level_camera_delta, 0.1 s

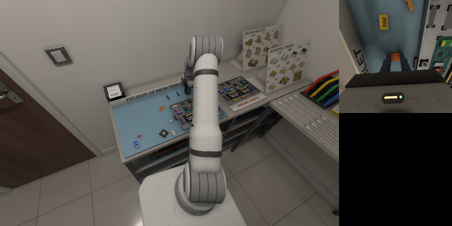R 126 671 725, 0 100 0, 46 0 -89, 25. Base. Head -17 52. Camera 697, 0 78 62, 100 0 0

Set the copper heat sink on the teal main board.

R500487500500500500494
